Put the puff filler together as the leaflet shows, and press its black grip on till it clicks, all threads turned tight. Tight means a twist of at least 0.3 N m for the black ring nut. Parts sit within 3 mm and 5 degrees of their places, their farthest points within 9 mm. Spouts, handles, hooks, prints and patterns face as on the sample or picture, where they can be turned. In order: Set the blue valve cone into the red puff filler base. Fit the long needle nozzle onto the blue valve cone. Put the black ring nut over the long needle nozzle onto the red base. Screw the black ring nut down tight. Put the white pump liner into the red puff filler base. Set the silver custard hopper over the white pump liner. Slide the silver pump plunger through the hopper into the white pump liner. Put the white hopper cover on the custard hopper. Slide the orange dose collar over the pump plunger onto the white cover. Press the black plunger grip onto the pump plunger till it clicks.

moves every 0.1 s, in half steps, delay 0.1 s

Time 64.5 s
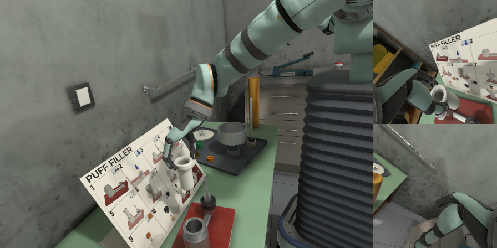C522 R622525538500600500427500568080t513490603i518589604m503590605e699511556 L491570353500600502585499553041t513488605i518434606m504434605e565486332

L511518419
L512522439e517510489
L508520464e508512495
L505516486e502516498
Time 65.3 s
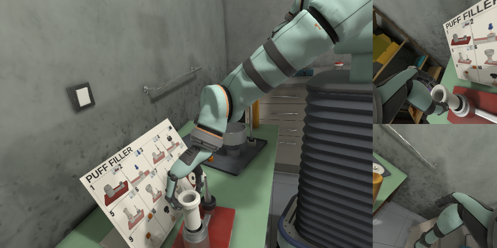C522 R622525538500600500427500568080t513490603i518589604m503590605e699511556 L493577333499600501582500557041t513488605i518434606m504434605e571490328

hold
hold
hold
hold
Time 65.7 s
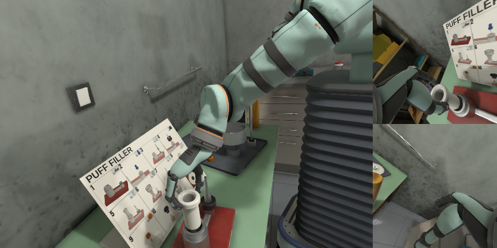C522 R622525538500600500427500568080t513490603i518589604m503590605e699511556 L493577333499600501582500557041t514488605i518434606m504434605e571490328

L502494502
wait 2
Lt499489499i499507499
hold
L504496500
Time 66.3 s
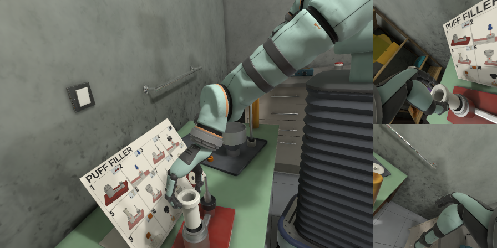C522 R622525538500600500427500568080t513490603i518589604m503590605e699511556 L493577333499600501582500557041t514488605i518434606m504434605e571490328

L504500500
L506502500
L504504500502500502500
L504504500
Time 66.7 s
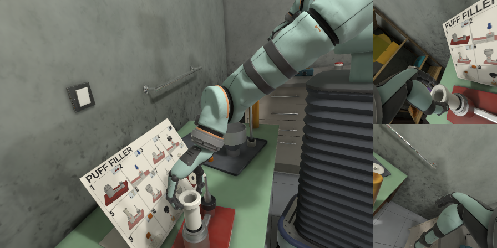C522 R622525538500600500427500568080t513490603i518589604m503590605e699511556 L494578333499600501582500557041t513488605i518434605m504434605e571491328

L502504500
L502504500
L502504500
L502504500
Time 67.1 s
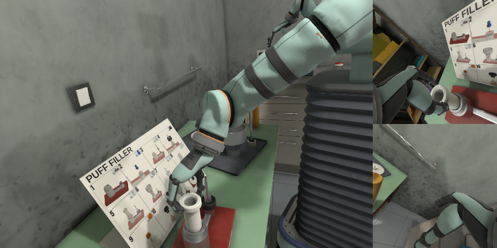C522 R622525538500600500427500568080t513490603i518589604m503590605e699511556 L493580333498600501582501557041t513488605i518434605m504434605e572493327

L504502500
hold
hold
hold
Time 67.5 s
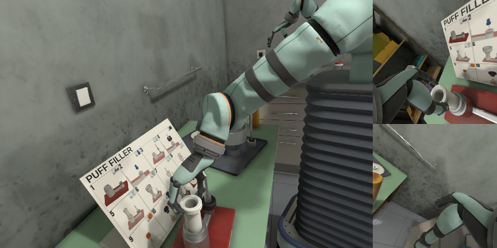C522 R622525538500600500427500568080t513490603i518589604m503590605e699511556 L494581333498600501582501557041t513488605i518434605m504434605e572494327

L502500502
L502508502
L502518500
L502524500
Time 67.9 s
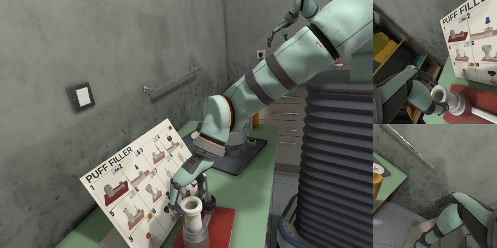C522 R622525538500600500427500568080t513490603i518589604m503590605e699511556 L494583333498600501582501557041t513488605i518434605m504434605e572496328

L502530498
L502532500
L502528500t501488498m499504500
L504524500
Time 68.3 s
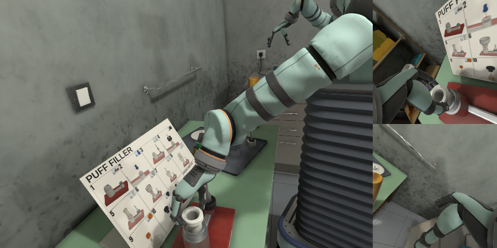C522 R622525538500600500427500568080t513490603i518589604m503590605e699511556 L494591333498600501583500556041t513488605i518434605m504434605e572503328

L502518500
L502512500
L502506500
L504502500
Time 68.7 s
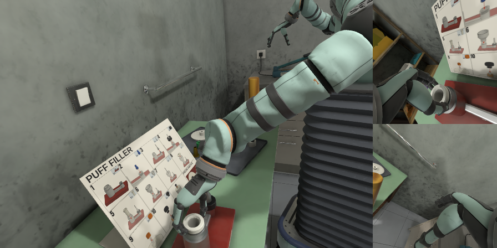C522 R622525538500600500427500568080t513490603i518589604m503590605e699511556 L493595333498600501582501557041t513488604i517434605m502434606e572508330

hold
L502496500
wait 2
Lt500491499i500505499m501503499
Lt500497500i500502500m500501500
L502494500t500501500i500499500m500499500
Lt500501500i500499500m500499500
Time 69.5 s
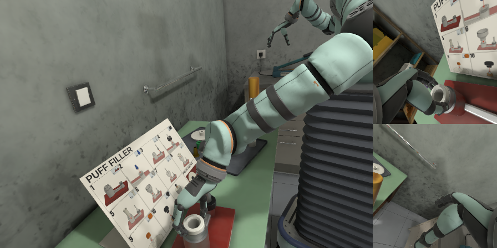C522 R622525538500600500427500568080t513490603i518589604m503590605e699511556 L493596333498600501582501557042t513488604i518434605m503433606e572509330

Lt500502500i500498500m500498500
L502492500t500502500i500498500m500497500
L502474502t500506500i500495500m500494500
L502454506t500507500i500492500m500492500
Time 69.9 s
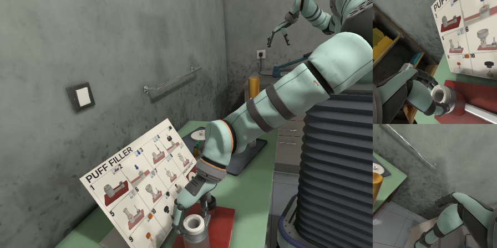C522 R622525538500600500427500568080t513490603i518589604m503590605e699511556 L493595333498600501582501557046t513490605i518432605m503431606e572509330

L498436526500504498500
L495428550502508496500t499503500i500496500m501497499e478428503
L495438574502512494500e475440508
L500456590503514492500e473464514
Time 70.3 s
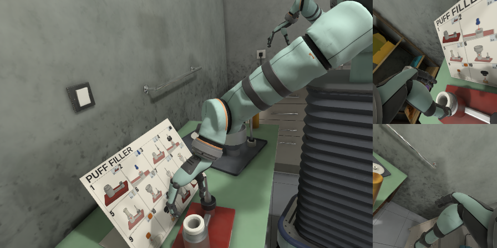C522 R622525538500600500427500568080t513490603i518589604m503590605e699511556 L493583339499600502584499554060t513497605i518424606m503424606e570497329

L508474599504516492500
L516488601505520490500t500498500i500502500m500503500
L522498600505520490500t500492500i500507500m500509500
L526502598505520490500t500489500i500511500m500512500
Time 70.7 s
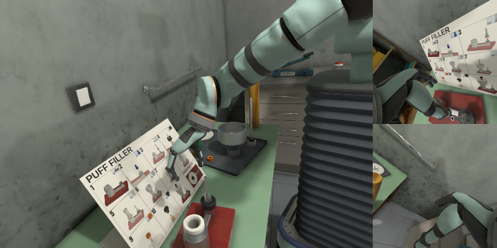C522 R622525538500600500427500568080t513490603i518589604m503590605e699511556 L494578360506600504590493543060t513497605i518424606m504425605e565493332

L530504598505522488500t500489500i500511500m500512500
L534506598505522488500t500490500i500511500m500505500
L536506596503520488500t500497500i500505500m500505500
L536504596503520488500t500497500i500504500
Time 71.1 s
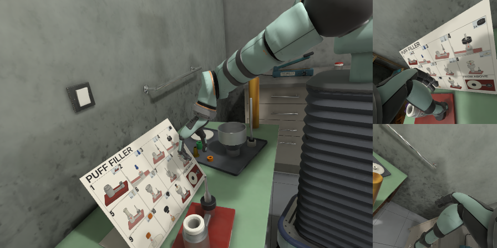C522 R622525538500600500427500568080t513490603i518589604m503590605e699511556 L500580382515599505595485528036t513485605i518437606m504437605e560498336

L536504594503518490500t500500499m500501500
L538504595503516492500t500495499i500505499m500501500
L538502597503516492500t500499500i500501500
L540500595503514492500t500496500i500503500m500502500
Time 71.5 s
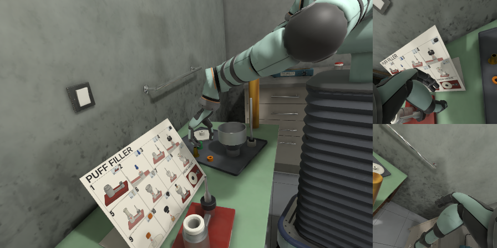C522 R622525538500600500427500568080t513490603i518589604m503590605e699511556 L508581403522597503596477515030t513483604i518441605m504439605e555508343

L540500595500508494500t500500501i500498500m500501500
L540500595500504498500
L540502593t500501500
L537504586
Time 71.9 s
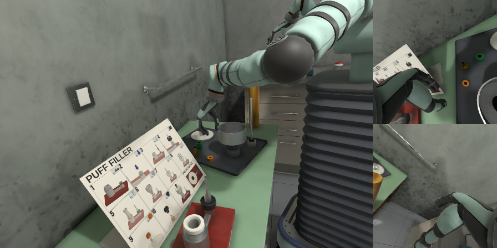C522 R622525538500600500427500568080t513490603i518589604m503590605e699511556 L516582424526596501596473508027t513481605i518441605m504441605e550520355

L531504574
L526506558
L518510535
L509510517
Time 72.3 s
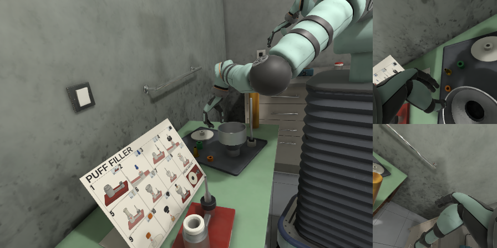C522 R622525539500600500427500568080t513490603i518589604m503590605e700511556 L523584441526596501596474508028t513481604i518440605m504441605e548528368

L504506506
hold
hold
hold
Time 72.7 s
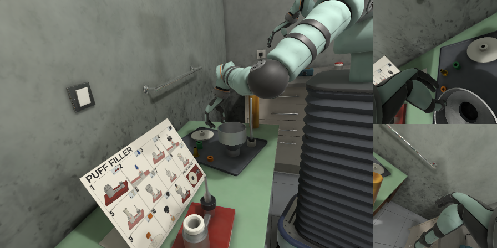C522 R622525539500600500427500568080t513490603i518589604m503590605e700511556 L524586443527596502596473508028t513481604i518440605m504441605e548530370

hold
hold
hold
L500498496
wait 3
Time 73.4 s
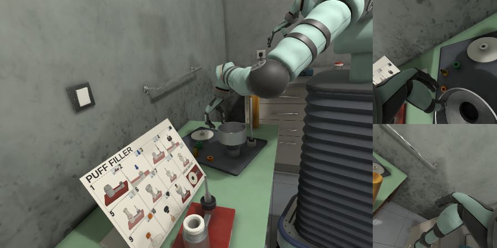C522 R622525539500600500427500568080t513490603i518589604m503590605e700511556 L524586443526596502596473508028t513481604i518440605m504441605e548530370

L500512498t500495500i500504500m500505500
L500526496
L500534498t500495500i500504500m500505500
L502536500t500496500i500505500m500505500
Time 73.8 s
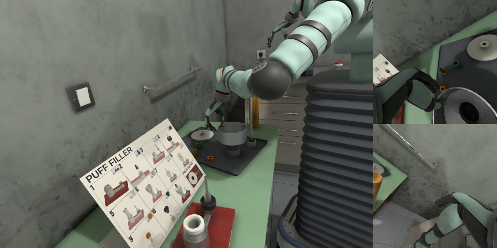C522 R622525539500600500427500568080t513490603i518589604m503590605e700511556 L523590442527596502596473508021t513477604i518444605m504445605e549532370

L502528498t500496500m500505500
L502518498t500496500i500505500m500505500
L502508498t500496500i500505500m500505500
Lt500496500i500505500m500505500
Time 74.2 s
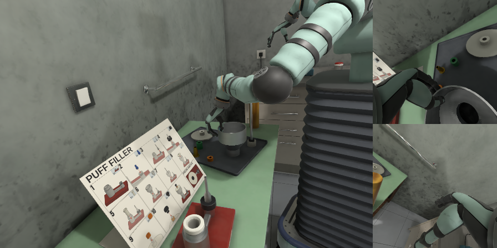C522 R622525539500600500427500568080t513490603i518589604m503590605e700511556 L524596443527596502596473508011t513473604i518448605m504450605e551534371

Lt500496500i500505500m500505500
L500498500t500496500i500505500m500505500
Lt500496500i500505500m500503500
Lt500496500i500505500m500500499
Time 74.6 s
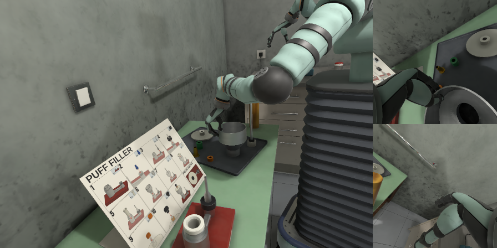C522 R622525539500600500427500568080t513490603i518589604m503590605e700511556 L523596443526596502596473508001t513469605i518454606m504455606e551535371

Lt500494498i500505498m500503498
Lt502479490i499513493m500508496
Lt504467480i498521487m501512494
Lt505464477i497523485m501512493
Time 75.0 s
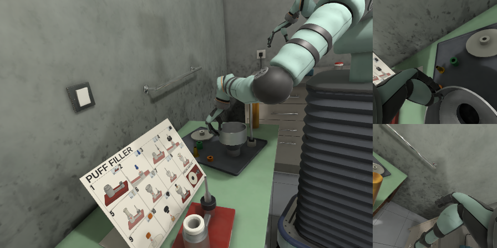C522 R622525539500600500427500568080t513490603i518589604m503590605e700511556 L523596443526596502596473508000t513467604i519457605m503457604e551535371

Li496522487
hold
Lm502512493
hold
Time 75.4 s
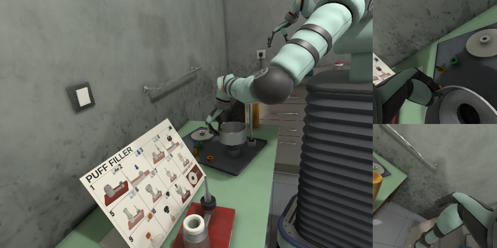C522 R622525539500600500427500568080t513490603i518589604m503590605e700511556 L523596443526597502596474508000t513466604i518457605m503457604e551535371

hold
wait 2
L502494498
hold
L500494500
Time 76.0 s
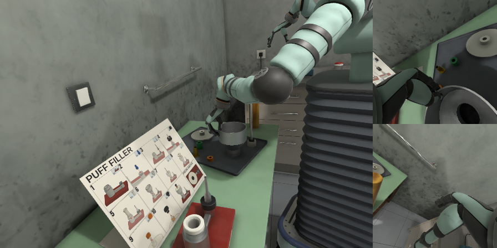C522 R622525539500600500427500568080t513490603i518589604m503590605e700511556 L523596443526597502596474508000t513466604i518457605m503457604e551535371

hold
hold
L502476498
L500456496
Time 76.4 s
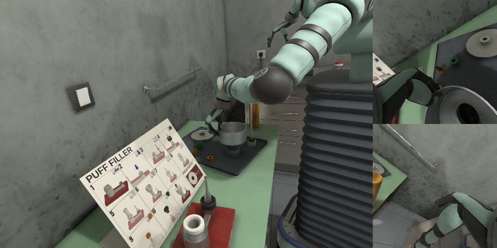C522 R622525539500600500427500568080t513490603i518589604m503590605e700511556 L523596443526597502596474508000t513466604i518457605m503457605e551535371

L485446485500504498500
L466442472500506498500t505466478i497523486m502513492
L447438453500510498500
L436438440500514498500
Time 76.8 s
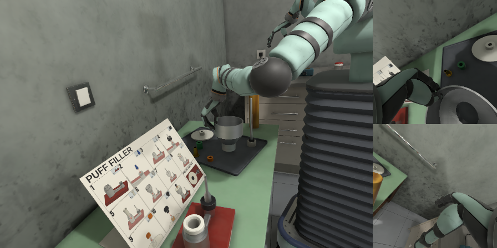C522 R622525539500600500427500568080t513490603i518589604m503590605e700511556 L518585438526597501597474505000t513466604i518457605m503457605e548529367

L432442432500518498500
L432444428500518498500
L435444426500520498500
L439446424500522498500
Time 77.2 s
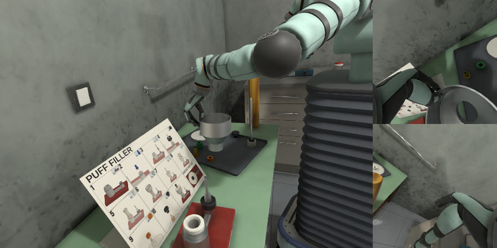C522 R622525538500600500427500568080t513490603i518589604m503590605e700511556 L503574423526597498596474492000t514466604i518457605m502457604e547515356

L443446420500522500500
L449446417500524500500e514452465
L454446411498524500500e516460469
L460450409498524498500e518464473
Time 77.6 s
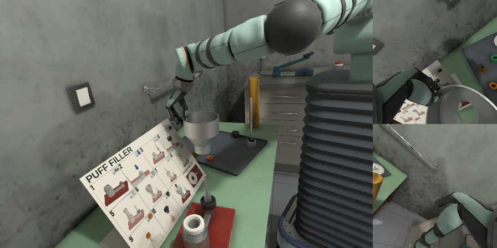C522 R622525538500600500427500568080t513490603i518589604m503590605e700511556 L490563405525597494593474475000t514466604i518457605m502457604e550503348

L468454406498526498500e518464475
L474458400498526500500t504466479m502514492e520470475
L482468397498524500500e519482477
L489474393498522498500
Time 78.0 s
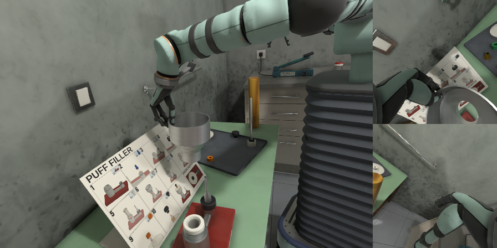C522 R622525538500600500427500568080t513490603i518589604m503590605e700511556 L483555383523597489587475458000t514466604i518457605m503457605e554496341

L497488392498522498500
L503500392498522498500
L507514396498518498500
L508526402496516500500
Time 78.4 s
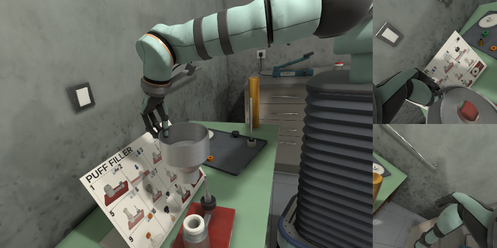C522 R622525538500600500427500568080t513490603i518589604m503590605e700511556 L481555359521597486579475444000t514466604i518457605m504457605e560497336

L509534420496514500500
L510536442496510498500
L508530468496506498500
L505520488
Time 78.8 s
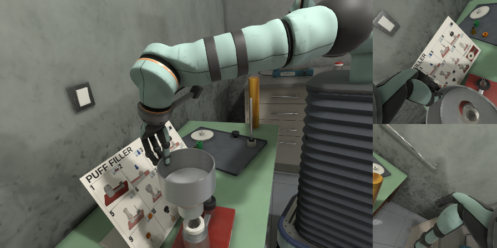C522 R622525538500600500427500568080t513490603i518589604m503590605e700511556 L482563343519597484574475438000t514466604i518457605m504457605e562504336

L504508498498502498500
hold
hold
hold
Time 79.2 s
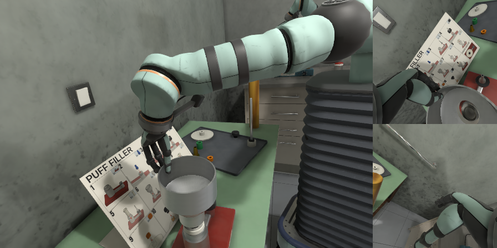C522 R622525538500600500427500568080t513490603i518589604m503590605e700511556 L482566342519597484573475437000t514466604i518457605m504457605e561507337

L504492500498500498500t503466479m501515490
hold
L504492502498500498500
hold
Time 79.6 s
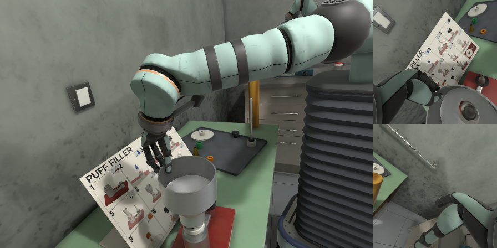C522 R622525538500600500427500568080t513490603i518589604m503590605e700511556 L482566342520597484573474437000t514466604i518457605m503457605e561507337

L504492502498500498500
L504492500496500496500
L502494498494500496500
L500500498492500496500
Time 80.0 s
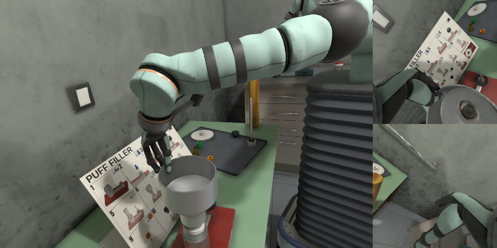C522 R622525538500600500427500568080t513490603i518589604m503590605e700511556 L482566342521596482573472437000t514466604i518457605m503457605e561507337

L500506498492500494500
L502510498
L504514500
L504516500
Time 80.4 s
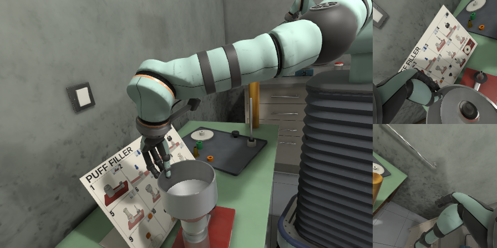C522 R622525538500600500427500568080t513490603i518589604m503590605e700511556 L482569341524595479572469438000t514466604i518457605m503457605e558508340

L504516500
L504514502
L504512502
L504508500
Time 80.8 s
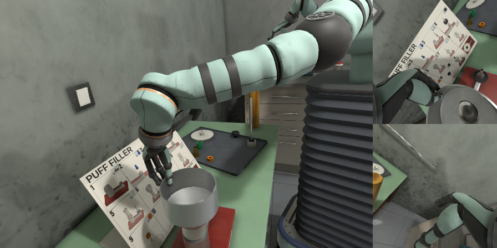C522 R622525538500600500427500568080t513490603i518589604m503590605e700511556 L482574341524595479572469438000t514466604i518457605m503457605e558511341

L504502500
Lt502467479
hold
hold
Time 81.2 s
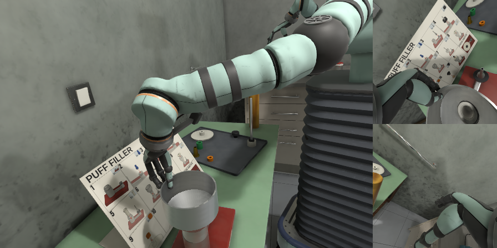C522 R622525538500600500427500568080t513490603i518589604m503590605e700511556 L482576341523595479572469438000t514466604i518457605m503457605e558512342

L504496500500500500500t500481492i499512495m501508496
Lt501500500i500500501m500501500
Lt500501500i499499500m500499500
Lt499501500i498498500m499498500
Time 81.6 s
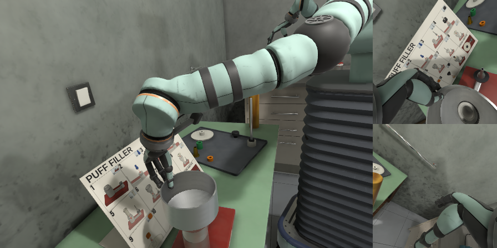C522 R622525538500600500427500568080t513490603i518589604m503590605e700511556 L482576342523595479572469438000t515468604i520456606m504457605e558512342

Lt499501500i499498499m500497500
L504492498t499502499i500498499m500497499
L502476498t499509500i500491499m500490500
L502460502t499509500i500488499m500489500
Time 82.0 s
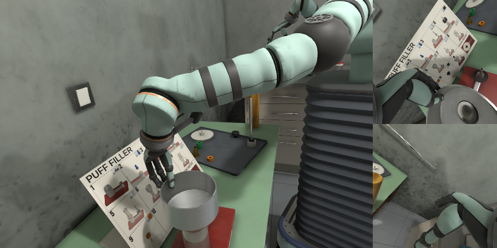C522 R622525538500600500427500568080t513490603i518589604m503590605e699511556 L482575341523595479572469438003t514469604i518453605m504454605e558512342

L505460508i499490500
L511466521500504500500i499496500
L521476549502510502500i500500501
L529486578502514504500
